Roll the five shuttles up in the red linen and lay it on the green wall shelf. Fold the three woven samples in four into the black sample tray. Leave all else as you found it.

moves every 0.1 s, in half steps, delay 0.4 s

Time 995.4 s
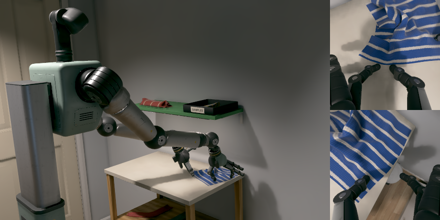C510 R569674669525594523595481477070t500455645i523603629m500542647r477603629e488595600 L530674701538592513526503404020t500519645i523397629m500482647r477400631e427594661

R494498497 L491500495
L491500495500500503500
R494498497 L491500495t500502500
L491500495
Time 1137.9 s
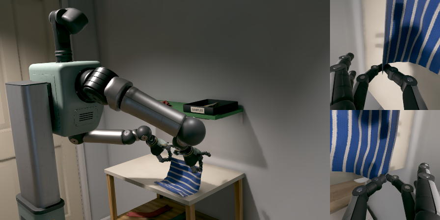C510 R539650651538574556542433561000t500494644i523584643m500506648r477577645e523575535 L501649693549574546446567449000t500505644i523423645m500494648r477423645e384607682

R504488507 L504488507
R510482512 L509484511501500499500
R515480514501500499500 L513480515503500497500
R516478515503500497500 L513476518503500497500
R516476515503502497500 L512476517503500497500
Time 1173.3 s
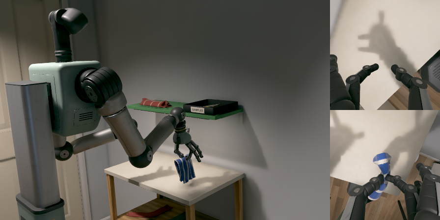C510 R522642667512599512594493467000t500490644i523578645m500508645r477578645e474610584 L470654706529592527477535409028t500523645i523398629m500478646r477397629e372619653

R498490490500474489500
R495490490501474490500
R495488490501476490500
R495488490500476489500
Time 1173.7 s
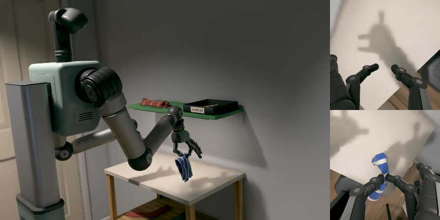C510 R522640665516597516598486485000t500490644i523578645m500508645r477578645e472612581 L470654706529592527477535409028t500523645i523398629m500478646r477397629e372619653

R497488489500474489500
R497488492500474489500
R497488492499476486500
R495488490498478485500
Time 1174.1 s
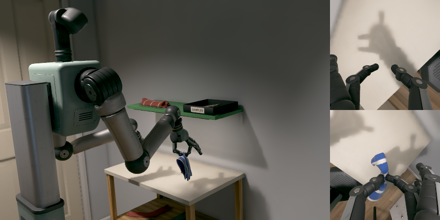C510 R521638663521596520597478504000t500490644i523578645m500508645r477578645e471614577 L470654706529592527477535409028t500523645i523398629m500478646r477397629e372619653

R494488489498478485500
R495488490499478486500
R495490490498476487500
R495488490497476486500
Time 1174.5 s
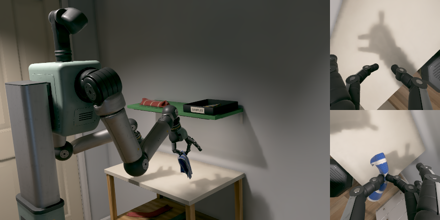C510 R521635662526594524592468523000t500490644i523578645m500508645r477578645e470615573 L470654706529592527477535409028t500523645i523398629m500478646r477397629e372619653

R495488490498478485500
R494488489499476486500
R494488489499476486500
R494490492498480487500
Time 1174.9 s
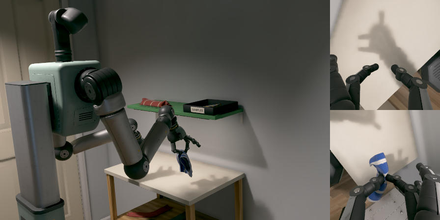C510 R520633660531591528583460539000t500490644i523578645m500508645r477578645e471616568 L470654706529592527477535409028t500523645i523398629m500478646r477397629e372619653

R496492493500484489500
R497494494500488492500
R497496494500492494500
hold
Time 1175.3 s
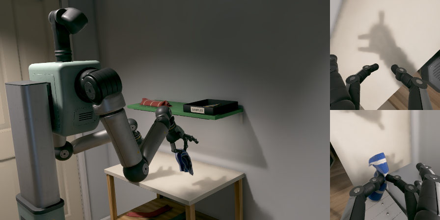C510 R520630658536587533570451553000t500490644i523578645m500508645r477578645e471617563 L470654706529592527477535409028t500523645i523398629m500478646r477397629e373619653

hold
hold
hold
R499500507
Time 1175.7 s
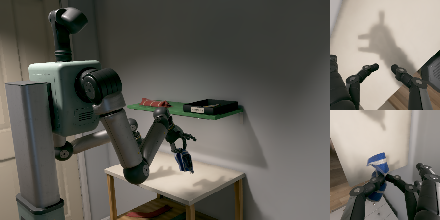C510 R519629657538585535562448558000t500490644i523578645m500508645r477578645e471617560 L470654706529592527477535409028t500523645i523398629m500478646r477397629e373619653

R501502514
R502506521
R500510527
R501512531
R501514534
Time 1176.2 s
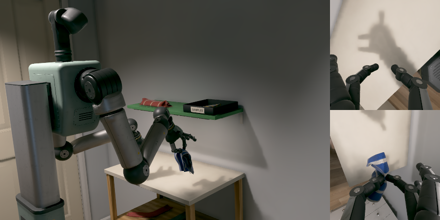C510 R519630659538585536562448558000t500490644i523578645m500508645r477578645e472616561 L470654706529592527477535409028t500523645i523398629m500478646r477397629e373619653

R501516531
R501518531500498500500
R502518530
R501520528
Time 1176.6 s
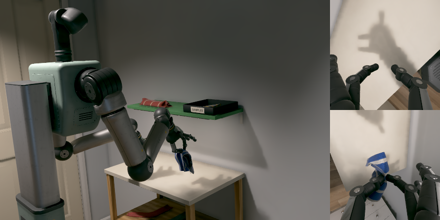C510 R520632665538585535562448558000t500490644i523578645m500508645r477578645e477614565 L470654706529592527477535409028t500523645i523398629m500478646r477397629e373619653

R502522530
R504524528501500499500
R504526528
R504528525
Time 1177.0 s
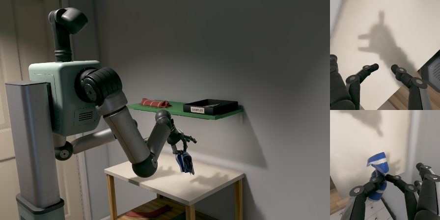C510 R521637672538585535562448559000t500490644i523578645m500508645r477578645e480612569 L470654706529592527477535409028t500523645i523398629m500478646r477397629e372619653

R502530518503500500500
R500530511
R499532499503500497500
R497534489504500496500
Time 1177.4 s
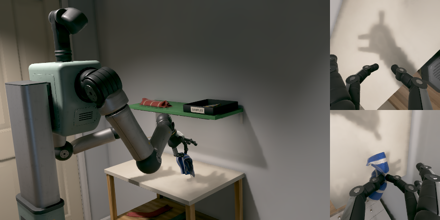C510 R522643679539585536562448558000t500490644i523578645m500508645r477578645e484610573 L470654706529592527477535409028t500523645i523398629m500478646r477397629e372619653

R494536480505500494500
R492534473505498494500
R493528472
R493522472503500497500e512498470
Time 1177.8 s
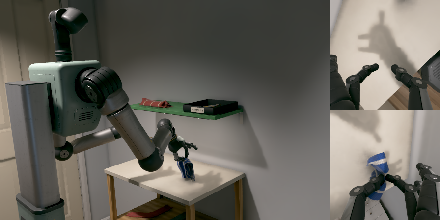C510 R522650681540584537561446558000t500490644i523578645m500508645r477578645e486609570 L470654706529592527477535409028t500523645i523398629m500478646r477397629e372619653

R493520469e514498467
R494520465501500499500
R494518462501500499500
R494516462503500497500
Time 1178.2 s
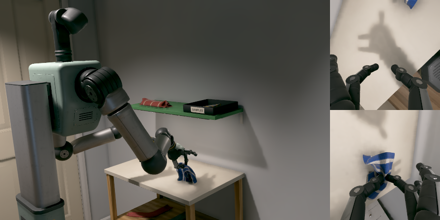C510 R521657676542581540559442556000t500490644i523578645m500508645r477578645e489609562 L470654706529592527477535409028t500523645i523398629m500478646r477397629e372619653

R492516462
R493516463
R492514465
R490514464
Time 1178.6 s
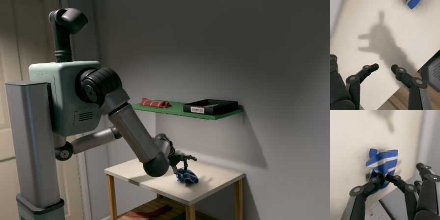C510 R520661668544580541558440555000t500490644i523578645m500508645r477578645e491609554 L470654706529592527477535409028t500523645i523398629m500478646r477397629e373619653

R487514464
R486514465
R486512465
R483512468
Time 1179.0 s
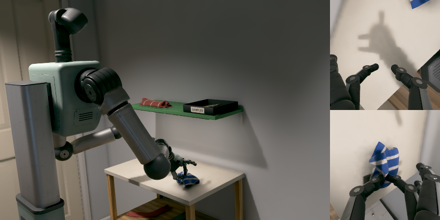C510 R518665661544580541558439555000t500490644i523578645m500508645r477578645e492608546 L470654706529592527477535409028t500523645i523398629m500478646r477397629e373619653

R482510472
R484508477
R487506482
R490502490
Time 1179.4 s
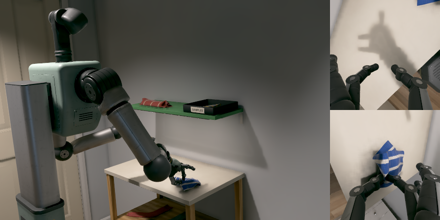C510 R516668653545579541558439555000t500490644i523578645m500508645r477578645e492607540 L470654706529592527477535409028t500523645i523398629m500478646r477397629e373619653

R494500495
hold
hold
hold
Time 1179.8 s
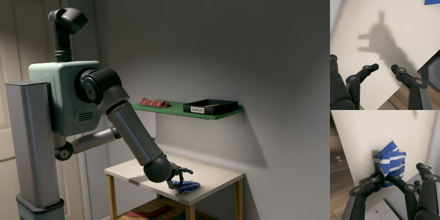C510 R513670649544579541558439555000t500490644i523578645m500508645r477578645e493607537 L470654706529592527477535409028t500523645i523398629m500478646r477397629e373619653

R491498497503500497500
R486498495505500494500
R481500494511500491500
R477500492512500490500e522486509
R474500490514500485500
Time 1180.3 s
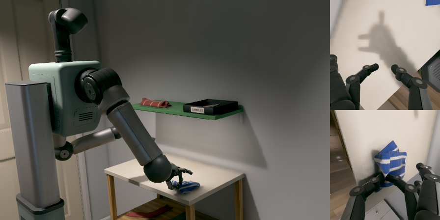C510 R512670648545579541557439555000t500490644i523578645m500508645r477578645e493606536 L470654706529592527477535409028t500523645i523398629m500478646r477397629e373619653

R474502490515500484500
R474504490515500484500
R476500491515500484500
R476502491515500484500 L499498499
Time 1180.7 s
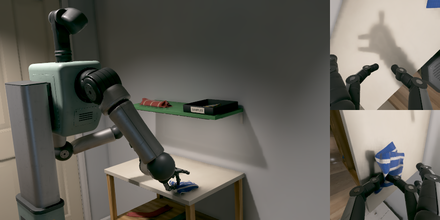C510 R508670647550573547553431550000t500490644i523578645m500508645r477578645e497604538 L470654706529592528477535409028t500523645i523398629m500478646r477397629e373619653

R476506491515500484500
R477508490515502484500
R477506490515502484500e472518512
R477508490515500484500e471518511
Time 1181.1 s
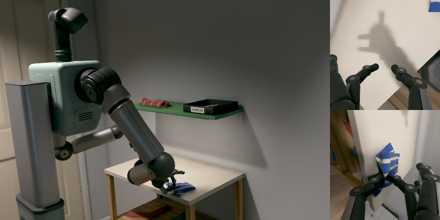C510 R503671645558560555544420541000t500491644i523578645m500508645r477578645e494606540 L470654706529592527477535409028t500523645i523398629m500478646r477397629e373619653

R480510489515500484500e459520500
R480512489515500484500e447522495
R481512488514500485500e446520493
R485512489512500487500e452518496
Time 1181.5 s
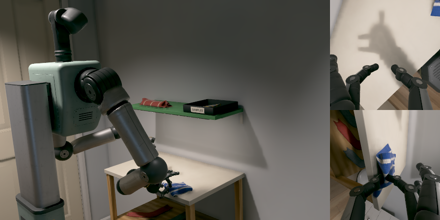C510 R499672643564547561534412532000t500491644i523578645m500508645r477578645e487611542 L470654706529592527477535409028t500523645i523398629m500478646r477397629e373619653

R488512492511500488500e460514501
R491508495508500491500e470510502
R493506496505500494500e479506499
R497502497e489502498
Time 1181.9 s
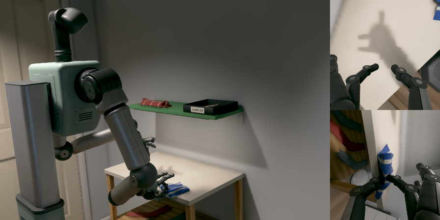C510 R495674641569532565523405522000t500491644i523578645m500508645r477578645e476615540 L470654706529592528477535409028t500523645i523398629m500478646r477397629e373619653

hold
hold
hold
R501488501
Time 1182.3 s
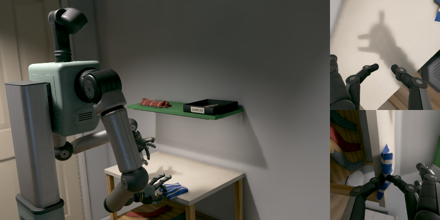C510 R493676639571525566518403517000t500491644i523578645m500508645r477578645e471617540 L470654706529592527477535409028t500523645i523398629m500478646r477397629e373619653

R503474503499500501500e508496486
R509464505497500503500e508494474
R510456507496500504500e506492470
R515448511492500509500e513490471
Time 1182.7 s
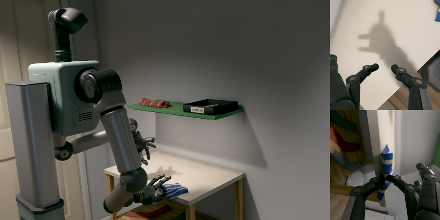C510 R493675640571525566518403517000t500491644i523578645m500508645r477578645e471616540 L470654706529592527477535409028t500523645i523398629m500478646r477397629e373619653

R519442515489500512500
R523442516488500513500
R525442517486500515500
R523444516486500515500
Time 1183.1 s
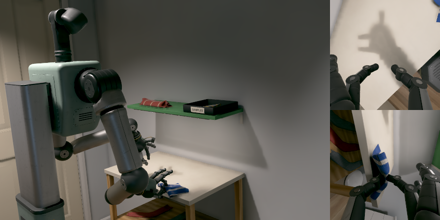C510 R496666641570531565522405521000t500491644i523578645m500508645r477578645e473615534 L470654706529592527477535409028t500523645i523398629m500478646r477397629e373619653

R525444515488500513500
R523446516486500512500
R526444516486500512500
R528442517488500513500e535488524
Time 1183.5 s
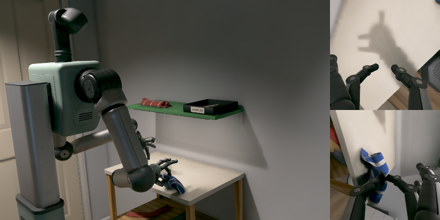C510 R502654645565545561533411531000t500491644i523578645m500508645r477578645e480612533 L470654706529592527477535409028t500523645i523398629m500478646r477397629e373619653

R529444513488500513500
R526444513489500512500
R523444513490500510500
R522444512492502509500
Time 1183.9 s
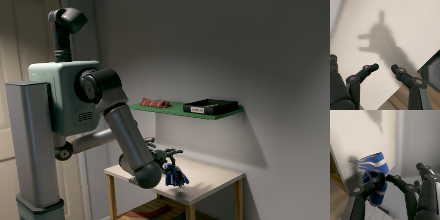C510 R508643649560557556541418539000t500491644i523578645m500508645r477578645e486610536 L470654706529592527477535409028t500523645i523398629m500478646r477397629e373619653

R522442512492502506500e544480541
R519448509493500504500e546474532
R516456507494500503500e536478526
R507468504497500503500e521488519
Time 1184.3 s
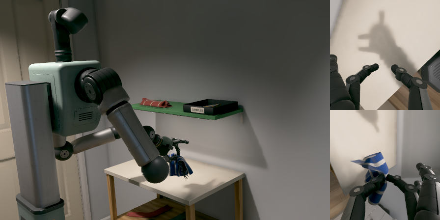C510 R513631652555566552548425545000t500491644i523578645m500508645r477578645e492608543 L470654706529592528477535409028t500523645i523398629m500478646r477397629e373619653

R503476503
R500486500
hold
hold
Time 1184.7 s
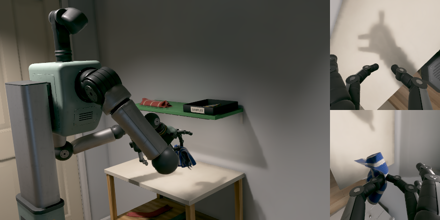C510 R517622654553569549550428548000t500491644i523578645m500508645r477578645e501603549 L471654706529592527477535409028t500523645i523398629m500478646r477397629e373619653

hold
hold
hold
R494498500
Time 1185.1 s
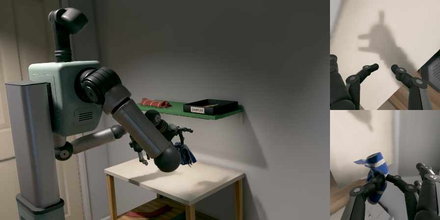C510 R517621654552569549550428548000t500491644i523578645m500508645r477578645e502602549 L470654706529592527477535409028t500523645i523398629m500478646r477397629e373619653

hold
hold
hold
hold
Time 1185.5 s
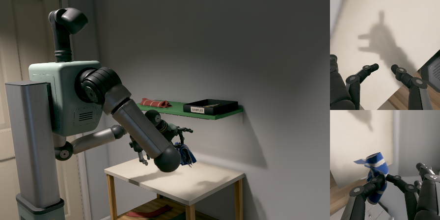C510 R517621654552569549550428548000t500491644i523578645m500508645r477578645e502602549 L470654706529592527477535409028t500523645i523398629m500478646r477397629e373619653

hold
hold
hold
hold
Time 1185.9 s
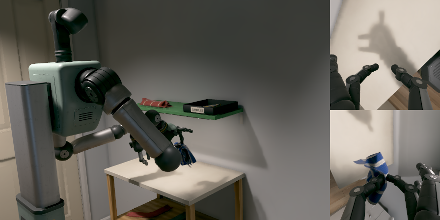C510 R517621654552569549550428548000t500491644i523578645m500508645r477578645e502602549 L470654706529592527477535409028t500523645i523398629m500478646r477397629e373619653

hold
R499486499
R501474501
R503462503501500499500
R502454504503500497500
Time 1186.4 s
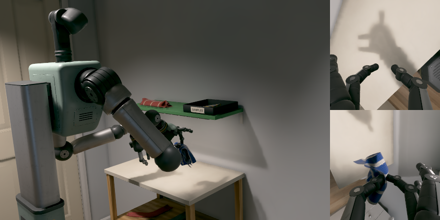C510 R517621654552569549550428548000t500491644i523578645m500508645r477578645e502602549 L470654706529592527477535409028t500523645i523398629m500478646r477397629e373619653

R502444504503500497500
R504438504503500497500
R502438504503500497500e536458520
R502436504504502496500e533458520
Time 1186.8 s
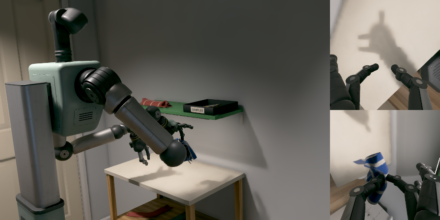C510 R518613655553568550549427547000t500491644i523578645m500508645r477578645e510595551 L470654706529592527477535409028t500523645i523398629m500478646r477397629e373619653

R503436506504500496500e525466517
R502438504503500497500e518476516
R500438503504500496500e515476516
R502436504504500496500e516474518
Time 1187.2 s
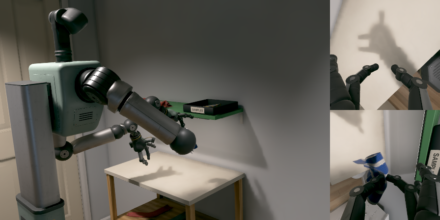C510 R519600657555565552548424545000t500491644i523578645m500508645r477578645e518585555 L470654706529592528477535409028t500523645i523398629m500478646r477397629e373619653

R502438504504500496500
R500438506504500496500
R500438506504500496500
R502438507504500496500
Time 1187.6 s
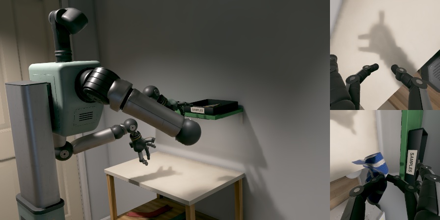C510 R520587658557562553545422543000t500491644i523578645m500508645r477578645e522579558 L470654706529592528477535409028t500523645i523398629m500478646r477397629e372619653

R502438507504500496500
R504438507504500496500
R507434510504500496500e505474532
R508432512503500494500
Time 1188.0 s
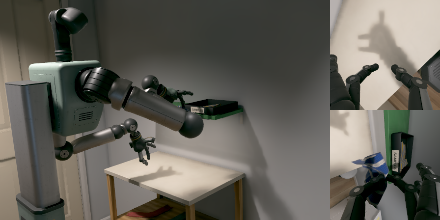C510 R521573660559559555543419540000t500491644i523578645m500508645r477578645e525574563 L470654706529592527477535409028t500523645i523398629m500478646r477397629e372619653

R509432517503500494500
R512436517503500497500
R513444518503500497500
R516454521504500496500
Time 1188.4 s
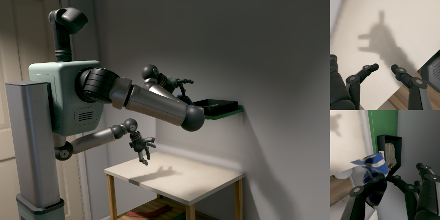C510 R523559662561555557540417538000t500491644i523578645m500508645r477578645e527568569 L470654706529592528477535409028t500523645i523398629m500478646r477397629e372619653

R519466526
R524476530
R530482536e484504537
R533484541499500501500
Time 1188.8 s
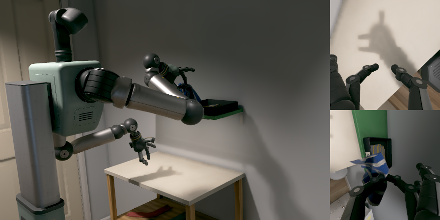C510 R527547667562553558538415536000t500491644i523578645m500508645r477578645e526565576 L470654706529592528477535409028t500523645i523398629m500478646r477397629e372619653

R536484547
R540486551
R541488549500500500500
R540490548
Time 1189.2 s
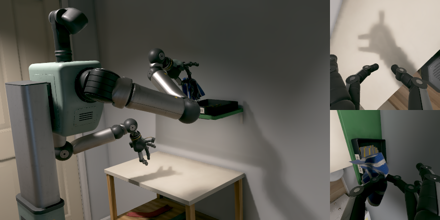C510 R534543675562553558539415537000t500491644i523578645m500508645r477578645e523566585 L470654706529592528477535409028t500523645i523398629m500478646r477397629e372619653

R538492547500500500500
R538496547
R540500545500500500500
R541502547
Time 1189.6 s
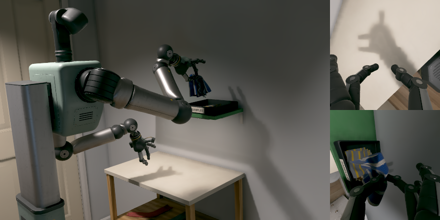C510 R544541686561554558540416537000t500491644i523578645m500508645r477578645e514569597 L470654706529592528477535409028t500523645i523398629m500478646r477397629e372619653

R540504548
R538508547
R537510540499500499500
R532514533
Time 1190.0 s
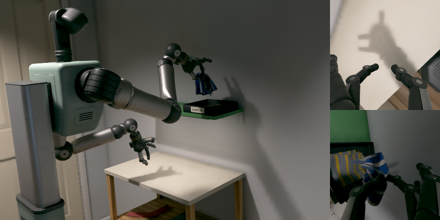C510 R553542697560556557541417538000t500491644i523578645m500508645r477578645e503570610 L470654706529592527477535409028t500523645i523398629m500478646r477397629e372619653

R524526525
R518540519506500497500
R513544512
R509540508504500496500
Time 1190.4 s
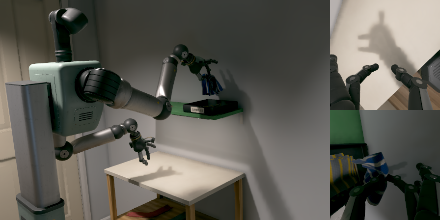C510 R562545707560557556541418540000t500491644i523578645m500508645r477578645e494567618 L470654706529592527477535409028t500523645i523398629m500478646r477397629e372619653

R506528505
R503518500
R500506497501500499500
hold
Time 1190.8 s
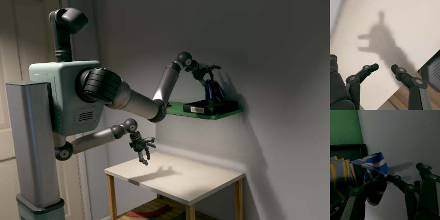C510 R565555711561554558539416537000t500491644i523578645m500508645r477578645e489572619 L470654706529592527477535409028t500523645i523398629m500478646r477397629e372619653

hold
hold
R500498497
hold
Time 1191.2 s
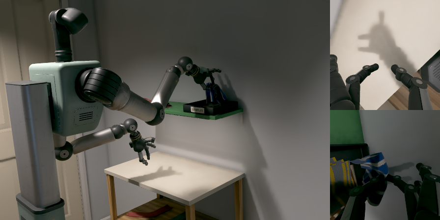C510 R566558711562553558538415537000t500491644i523578645m500508645r477578645e488574619 L470654706529592527477535409028t500523645i523398629m500478646r477397629e372619653

hold
R497502494
R496506493499500501500
R496508493497500503500
R496508493496500504500
R495508490496500504500
R498506487496500504500
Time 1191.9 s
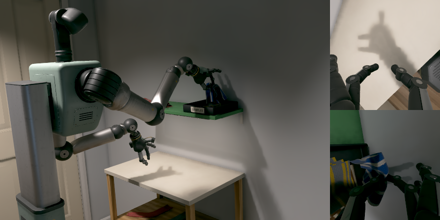C510 R565559711562553558539415537000t500491644i523578645m500508645r477578645e488574618 L470654706529592527477535409028t500523645i523398629m500478646r477397629e372619653

R502506483496500504500
R504504481496500504500
R502504480496502504500
R502502480495502506500
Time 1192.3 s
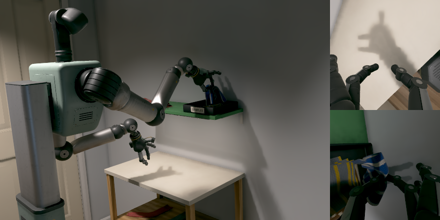C510 R565561710560557556541418539000t500491644i523578645m500508645r477578645e489574618 L470654706529592527477535409028t500523645i523398629m500478646r477397629e372619653

R501502482493500507500
R501502482495500506500
R499502483495500506500
R498500485496500504500
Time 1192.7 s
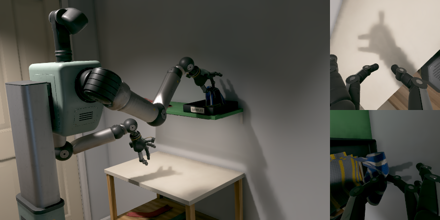C510 R565562706558561554544421542000t500491644i523578645m500508645r477578645e491574616 L470654706529592527477535409028t500523645i523398629m500478646r477397629e372619653

R497498489497500503500
R498498493497500503500
R498498496
hold
